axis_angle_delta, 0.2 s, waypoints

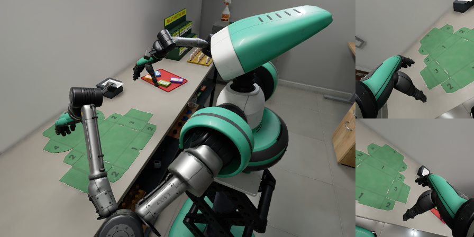R 467 -59 1134, 0 0 -100, 100 0 0, 96, tips 15 -12 123, 21 106 124, 4 106 125, -13 107 122, -28 104 102. L 452 316 1111, 0 0 -100, -100 0 0, 96, tips 15 12 123, 21 -106 124, 4 -106 125, -12 -107 122, -28 -104 102. Base. Camera -55 598 1594, 36 -68 -63, -87 -49 3

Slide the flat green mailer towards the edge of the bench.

right position: -0.1 -0.2 0.0; rotation: 0.57 -0.72 -0.39 0.1
left position: -0.1 -0.2 0.1; rotation: 0.82 -0.56 -0.13 0.1
base: -1.0 3.3 3.9
